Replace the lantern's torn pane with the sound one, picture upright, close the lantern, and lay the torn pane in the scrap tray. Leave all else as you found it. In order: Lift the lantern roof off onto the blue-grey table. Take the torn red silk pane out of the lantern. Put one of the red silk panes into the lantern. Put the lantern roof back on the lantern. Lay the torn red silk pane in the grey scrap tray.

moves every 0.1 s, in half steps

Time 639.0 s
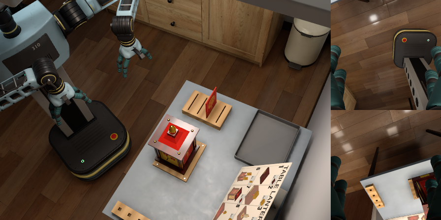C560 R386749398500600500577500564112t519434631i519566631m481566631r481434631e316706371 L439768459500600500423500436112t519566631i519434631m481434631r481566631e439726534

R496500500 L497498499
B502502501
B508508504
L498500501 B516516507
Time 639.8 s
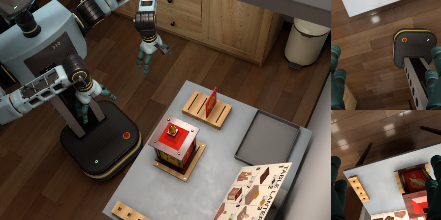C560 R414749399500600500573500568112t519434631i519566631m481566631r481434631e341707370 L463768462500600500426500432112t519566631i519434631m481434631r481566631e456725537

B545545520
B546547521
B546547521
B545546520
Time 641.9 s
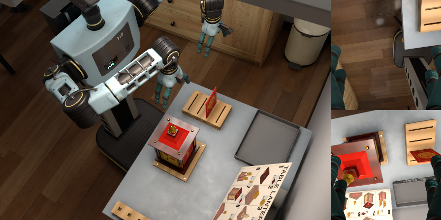C560 R479749409500600500565500576112t519434631i519566631m481566631r481434631e414706371 L520768478500600500435500424112t519566631i519434631m481434631r481566631e507726552

R491500496500496500500 L494498497500496500500
R481500488500490500500 L489496493500488500500
R465502476500480500500 L482494485500478500500
R451504464500470500500 L476492479500466500500
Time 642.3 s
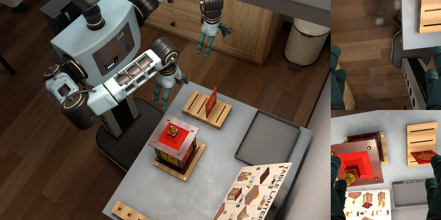C560 R477749408500600500561500579112t519434631i519566631m481566631r481434631e412707369 L519768477500600500439500420112t519566631i519434631m481434631r481566631e507725552

R436506454500460500500 L473490474500458500500
R428506449500454500500 L469488472500452500500
R424506445500452500500e428520457 L467488468500450500500
R423506443500450500500 L466488469500448500500
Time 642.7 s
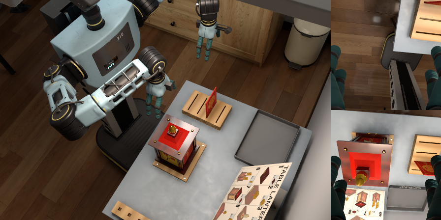C560 R467750400501600500541500591112t519434631i519566631m481566631r481434631e402710362 L515766473500600500460500408112t519566631i519434631m481434631r481566631e508721549

R423508443501450502500 L467488468500448500500
R423508443499450503500 L466490469500446500500
R423508443499450503500 L467490468500446500500e505462469
R421508445498450501500 L467490468500448500500
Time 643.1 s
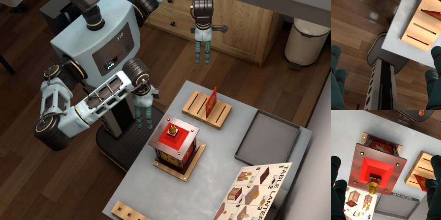C560 R456751392500600500515500599112t519434631i519566631m481566631r481434631e390715356 L510765468500600500488500401112t519566631i519434631m481434631r481566631e510716544

R422508446498450501500 L466488469500448500500
R425506447498452501500 L466488469500448500500
R432506452499456503500e425522491 L466488469500448500500
R442504457499462503500 L467488468498448501500
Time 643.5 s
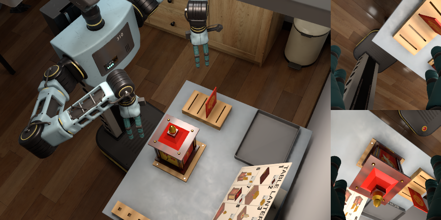C560 R444753383501600500489500599112t519434631i519566631m481566631r481434631e377719354 L505763463500600500517500401112t519566631i519434631m481434631r481566631e510711539

R457504470501472502500 L468490470498448501500
R470502481500480500500 L468490470498446501500
R482502490 L468490470500446500500
L468488470500448500500e494462462
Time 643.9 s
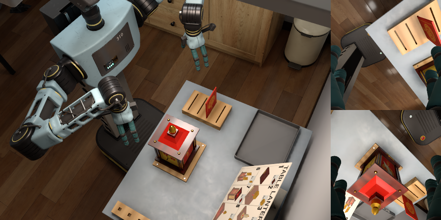C560 R438753379501600500476500597112t519434631i519566631m481566631r481434631e370721354 L500761458500600500545500410112t519566631i519434631m481434631r481566631e510706534

R495500499 L467488468500448500500
L468488470500448500500
L468490470498448501500
L469490472498448501500
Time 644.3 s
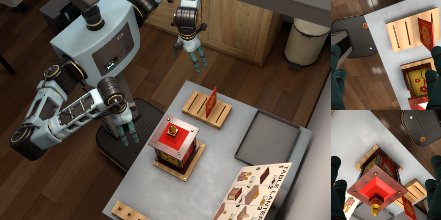C560 R438753379500600500475500597112t519434631i519566631m481566631r481434631e369721354 L495760453500600501568500427112t519566631i519434631m481434631r481566631e509700528

L470490473498454501500
L475492478500460500500
L481494483500470500500
L486496488500478500500
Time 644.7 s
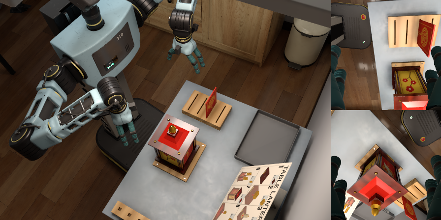C560 R438753379500600500475500597112t519434631i519566631m481566631r481434631e369721354 L492759449500600500583500444112t519566631i519434631m481434631r481566631e507696523

hold
L495498499
hold
hold
hold
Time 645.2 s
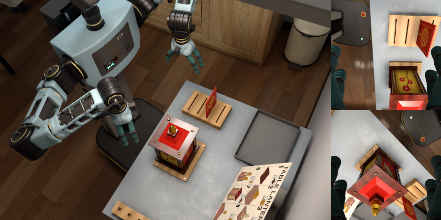C560 R438753379500600500475500597112t519434631i519566631m481566631r481434631e369721354 L491758448500600500586500449112t519566631i519434631m481434631r481566631e507695522

hold
hold
R498498504 L498498504
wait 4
R513502502t500512500i500488500m500488500r500512500 Lt500488500i500512500m500512500r500488500
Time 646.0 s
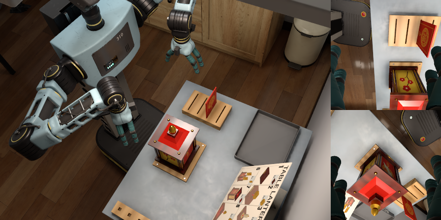C560 R438753379500600500475500597112t519434631i519566631m481566631r481434631e369721354 L490758448500600500586500449112t519566631i519434631m481434631r481566631e507695522

R530504503
R564510506t500511500i500489500m500489500r500511500 Lt500489500i500511500m500511500r500489500
R596516509t500510499i500490499m500490499r500510499 Lt500489499i500510499m500510499r500490499
R622522510t500511500i500489500m500490500r500510500 Lt500489500i500511500m500511500r500489500
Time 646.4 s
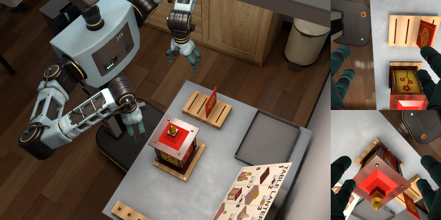C560 R448755379500600500475500597085t519450631i519551631m481551631r481449631e377721353 L490758448500600500586500449085t519550631i519448631m481448631r481552631e507695522

R634526511t500511500i500489500m500489500r500511500e622490518 Lt500489500i500511500m500511500r500489500
R633532512t500512500i500489500m500489500r500511500e619496525 L499500503t500488500i500512500m500512500r500488500
R621538512t500512500i500489500m500489500r500511500e605498529 Lt500488500i500511500m500511500r500489500
R594546510t500512500i500489500m500489500r500511500 Lt500488500i500511500m500511500r500489500
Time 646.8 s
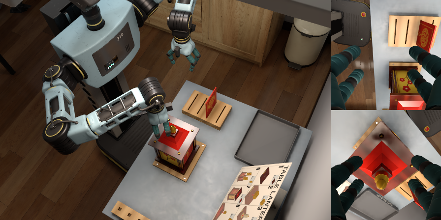C560 R468760381499600501475499597058t519464631i519539631m481539631r481461631e396720356 L491758448500600500586500449058t519535631i519461631m481461631r481539631e507695522

R567552507t500511500i500489500m500489500r500511500 Lt500488500i500512500m500512500r500488500
R540558504t500505500i500489500m500489500r500511500 Lt500495500i500512500m500512500r500488500
R523562503t500505500i500495500m500495500r500505500 Lt500495500i500507500m500507500r500493500
R510556501i500495500m500495500r500505500 Lt500496500i500506500m500506500r500494500
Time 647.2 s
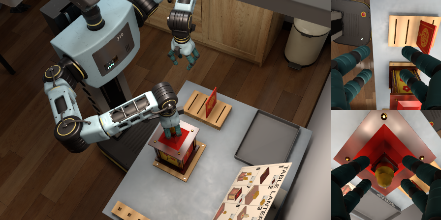C560 R475769381500600500476500597040t519473631i519529632m481529632r481471632e403723358 L491758448500600500586500449038t519527631i519472631m481472631r481528631e507695522

R503544501t500508499i500491498m500491498r500509498 Lt500496499i500505499m500505499r500495499
R501528502t500501499i500498499m500498499r500502499 Lt500489497i500517495m500517495r500483495
Rt500499500i500499500m500499500r500501500 Lt500499500i500502500m500502500r500498500
hold
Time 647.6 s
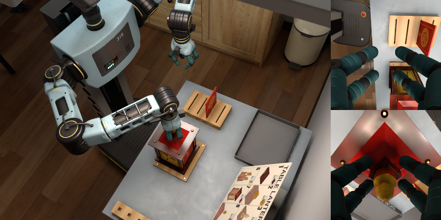C560 R476774381500600500475500597034t519475631i519525631m481525631r481475631e403725358 L491758448500600500586500449023t519520630i519481630m481481630r481519630e507695522

R498500501500500500500t500504500i500496500m500496500r500504500
Rt500505500i500495500m500495500r500505500 Li500496501m500496501r500504501
Rt500505500i500495500m500495500r500505500 Lt500501500
Rt500505500i500495500m500495500r500505500
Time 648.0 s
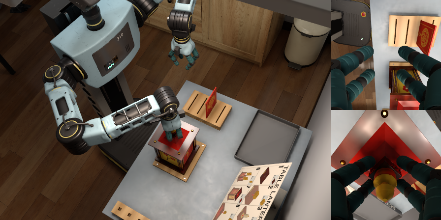C560 R476774381500600500475500597025t519479631i519521631m481521631r481479631e403725358 L491758448500600500586500449031t519524631i519476631m481476631r481524631e507695522

Rt500505500i500495500m500495500r500505500
Rt500505500i500495500m500495500r500505500
Rt500505500i500495500m500495500r500505500
Rt500505500i500495500m500495500r500505500
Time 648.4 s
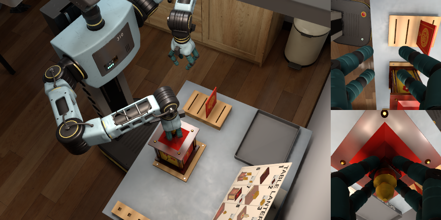C560 R476774381500600500475500597014t519485631i519516631m481516631r481484631e403725358 L491758448500600500586500449031t519524631i519476631m481476631r481524631e507695522

Rt500505500i500495500m500495500r500505500
Rt500499500i500495500m500495500r500505500
Rt500504498i500495498m500495498r500506498
Rt500513494i500482491m500482491r500518491
Rt500518492i500477487m500476487r500525487
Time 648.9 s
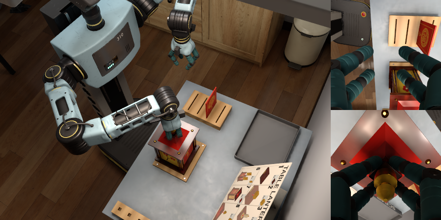C560 R476774381500600500475500597007t519489630i519511630m481512630r481488631e403725358 L491758448500600500586500449031t519524631i519476631m481476631r481524631e507695522

Rt500516493m500478488
hold
Rt499513494
Rr500522488
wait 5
R497496499
hold
hold
hold
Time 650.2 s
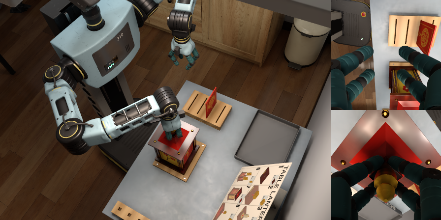C560 R476774381500600500475500597005t520490630i519511630m481511630r481488630e403725358 L491758448500600500586500449031t519524631i519476631m481476631r481524631e507695523

R497484502 L493504488
R497470502 L486508473e496486465
R496452500 L475518443e493478432
R494442494 L465528416
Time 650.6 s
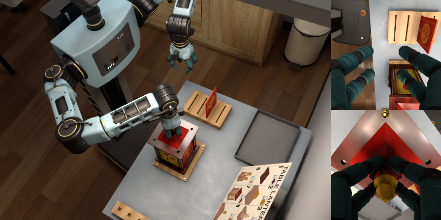C560 R476770381500600500475500597005t520490630i519511630m481511630r481488630e403724358 L489760443500600501586500449031t519524631i519476631m481476631r481524631e506693518

R484446477t499515492i501475486m501475486r501525485 L455536392
R469456456t499517491i501473484m501472484r501528483 L448540377
R450474427t499519490i501470481m501470481r501531480e442494481 L446544369
R434486404i501470481m501470481r501530481e426500476 L444544366
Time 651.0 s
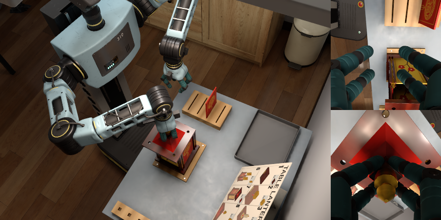C560 R471763373500600500475500597004t520490630i519511630m481511630r481489630e399722357 L481766424500600502586501449031t519524631i519476631m481476631r481524631e503692497

R423494390i501470481m501470481r501530481 L442544367
R418500384i501470481m501470481r501530481 L443544369
R419508383 L449540382
R422520388 L456534398
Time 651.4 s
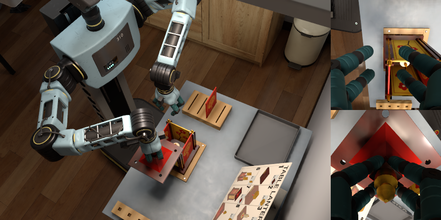C560 R459764355501600501475499597004t520490630i519511630m481511630r481489630e385724353 L473773404500600502586501449031t519524631i519476631m481476631r481524631e497696476

R436548408 L467526424
R450580432e452530493 L477518449
R468610458e465536495 L488510472
R481628476e479540496
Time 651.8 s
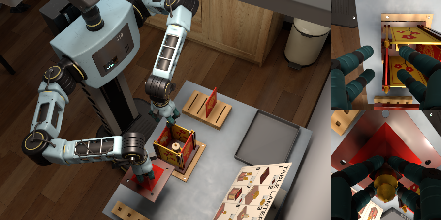C560 R451777344500600501475499597004t520490630i519511630m481511630r481489630e376729352 L469776395500600501586501449031t519524631i519476631m481476631r481524631e492701466

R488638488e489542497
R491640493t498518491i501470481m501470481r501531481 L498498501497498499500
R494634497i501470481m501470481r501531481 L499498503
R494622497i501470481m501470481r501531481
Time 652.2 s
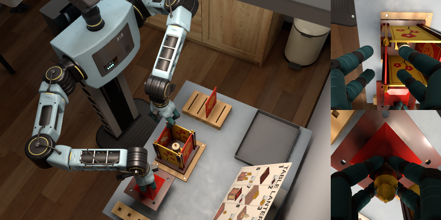C560 R450799342500600501476499597004t519490630i519511630m481511630r481489630e374735352 L469776395500600500586500449031t519524631i519476631m481476631r481524631e492701466

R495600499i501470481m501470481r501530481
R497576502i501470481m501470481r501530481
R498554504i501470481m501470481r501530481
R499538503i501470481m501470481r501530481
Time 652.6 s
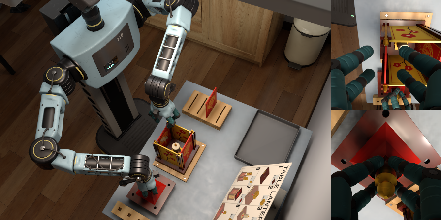C560 R449811341500600500475500597000t519494628i519505628m481504627r481495628e375740352 L469776395500600500586500450031t519524631i519476631m481476631r481524631e492701466

R499530503i501470481m501471481r501530481
R499528503t500516491i500476484m500476484r500524484
R499532503
R499536503t500498504i500503504m500503504r500498504
